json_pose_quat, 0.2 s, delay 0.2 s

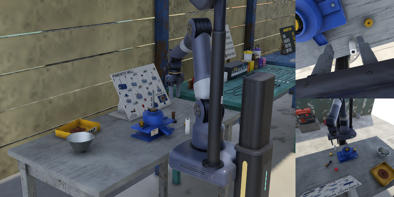R 413 -223 202, 0 0 -100, -3 -100 0, 46. Base. Camera -799 1441 817, 62 -73 -29, -77 -64 -1
{"arm": {"position": [0.413, -0.223, 0.202], "rotation": [0.002, 1.000, -0.016, -0.001], "gripper": 0.046}, "base": [0.000, 0.000, 0.000]}

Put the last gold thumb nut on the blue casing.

{"arm": {"position": [0.396, -0.277, 0.118], "rotation": [0.002, 1.000, 0.005, -0.001]}}
